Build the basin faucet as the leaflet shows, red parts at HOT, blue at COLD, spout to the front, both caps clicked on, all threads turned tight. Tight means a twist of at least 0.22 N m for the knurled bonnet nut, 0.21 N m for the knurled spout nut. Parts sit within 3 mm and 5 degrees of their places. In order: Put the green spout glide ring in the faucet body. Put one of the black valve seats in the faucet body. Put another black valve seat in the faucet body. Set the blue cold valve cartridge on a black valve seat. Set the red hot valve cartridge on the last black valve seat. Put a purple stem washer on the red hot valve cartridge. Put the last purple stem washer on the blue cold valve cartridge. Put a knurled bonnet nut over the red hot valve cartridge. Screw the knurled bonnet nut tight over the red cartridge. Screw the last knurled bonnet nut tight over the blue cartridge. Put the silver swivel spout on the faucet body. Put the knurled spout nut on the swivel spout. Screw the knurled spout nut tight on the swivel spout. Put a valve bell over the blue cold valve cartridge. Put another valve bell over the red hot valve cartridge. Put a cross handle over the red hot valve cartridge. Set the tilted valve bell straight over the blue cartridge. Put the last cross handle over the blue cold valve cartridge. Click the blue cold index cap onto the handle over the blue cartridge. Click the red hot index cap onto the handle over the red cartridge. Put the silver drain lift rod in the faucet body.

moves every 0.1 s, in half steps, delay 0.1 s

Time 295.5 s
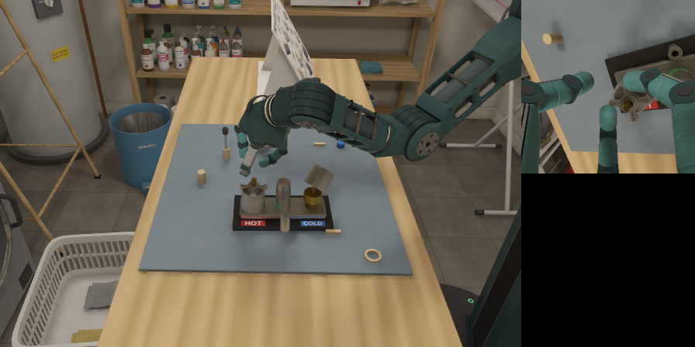C537 R497642446477594526560535428034t500475652i522513652m478513652e575623444

R515530609483530488500
R515532609483532488500t500499500
R516530607481532490500
R516530607482532491500
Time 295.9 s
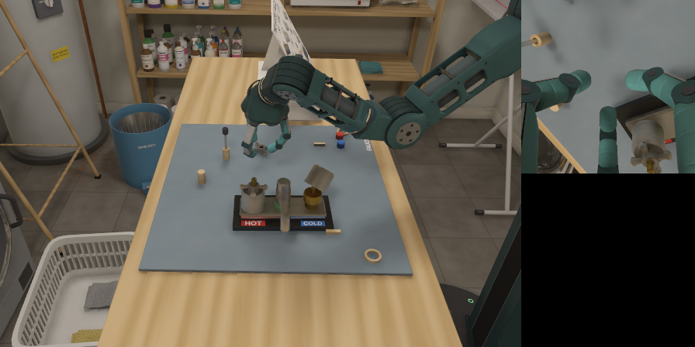C537 R501648469490598516544519412038t500473652i524514653m476514652e572625458

R514536605482530491500
R514542595482528494500
R510544565486520496500
R505544535492510496500
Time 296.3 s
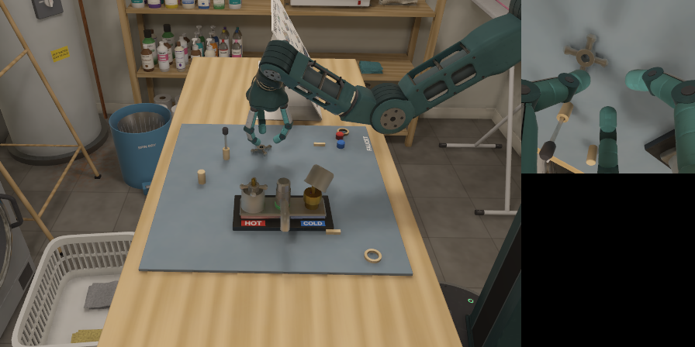C537 R505656491498600503523504403039t500472652i524514653m476514652e570626473

R502528512497504500500
R501510502500502500500
hold
hold
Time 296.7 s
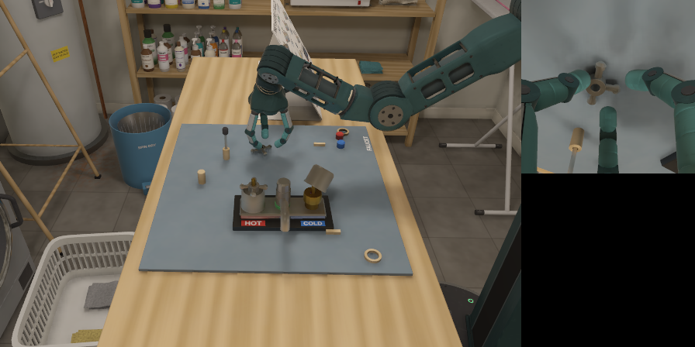C537 R506663496500600499518499402039t500472652i524514653m476514652e571627476

hold
hold
R497506500
R496512501503498500500
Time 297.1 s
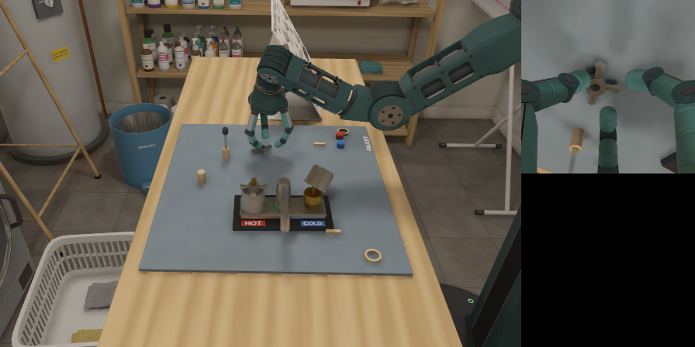C537 R505662496500600499518499402039t500472652i524514653m476514652e571627476

R497512503
R500510500
R500514500
R500520500t500502500i497499500m502499500
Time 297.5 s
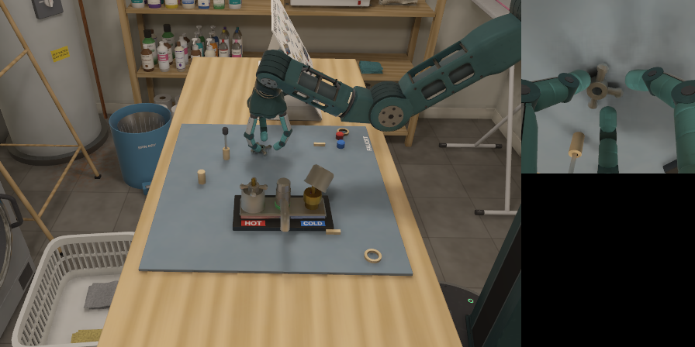C537 R505665496500600501519501402039t500472652i524514653m476514652e571627476

R500516500t500508500i495497500m504498500
R498506501t500509500
Rt500504500i495497500m504498500
R497498503t500499500i496498500m504498500
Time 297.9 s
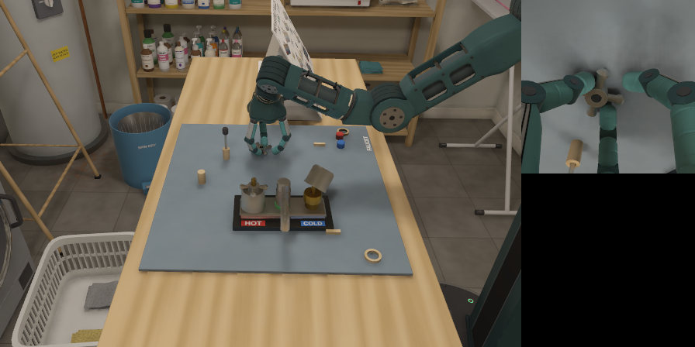C537 R505668496500600501519501402030t500478652i520512653m479512652e572628476

R496500501i497498500m504498500
Rt500504499i497498498m503498498
Rt500508497i494496496m506496496
Rt500509497i492496496m508496496
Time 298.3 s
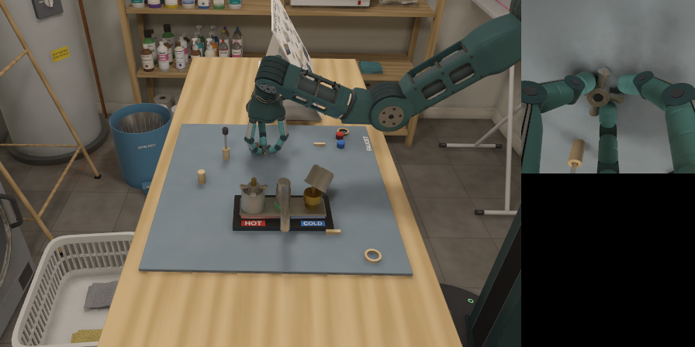C537 R504668496500600501519501402025t500478652i516509652m482510652e571627476

Rm509495496
hold
R500498500i498499499m509495496
Rt500507497m509495496
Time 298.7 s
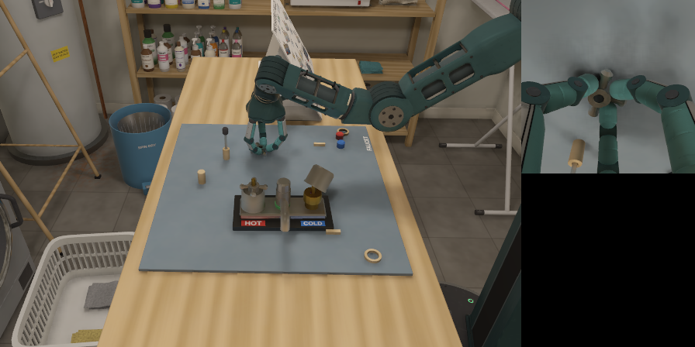C537 R504668496500600501519501402017t500480652i509505649m482510652e571627476

hold
Rm510495496
R500496500t500508497i499499499
R500484500m510495495e498486501
R500468500e500468500
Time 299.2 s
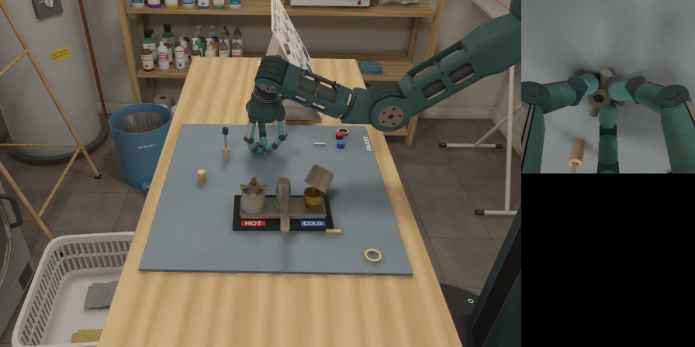C537 R504668496500600501519501402016t500480652i508505648m482510652e571627476

R500456500e500456500
R500448500m510496496e498454501
R500450500m510496496e498456501
R500456500m510496496e498458501
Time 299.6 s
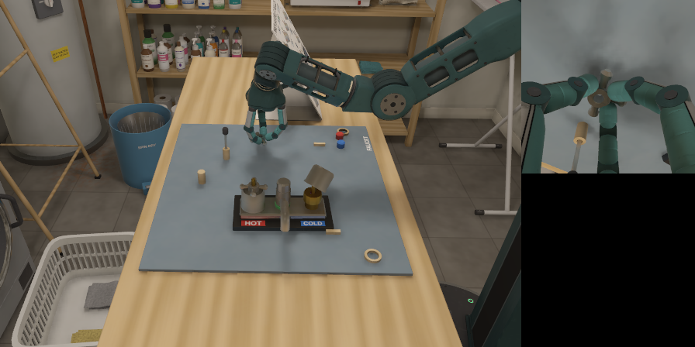C537 R504658496500600501519501402016t500480652i508504647m482510651e571619476

R503460500m510496496e500460500
R500458500m510496495e500458500
R500458500m511496495e498458501
R500460500m511496495e500460500
